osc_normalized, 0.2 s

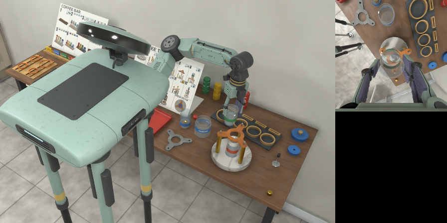R 488 -326 280, 0 1 -100, 87 -50 -1, 56. Base. Camera -608 -697 1253, 63 40 -66, 55 -83 2

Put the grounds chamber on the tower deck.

[0.000, -0.154, -0.114, 0.000, 0.000, 0.000, 0.16, 0.000, 0.000, 0.000]
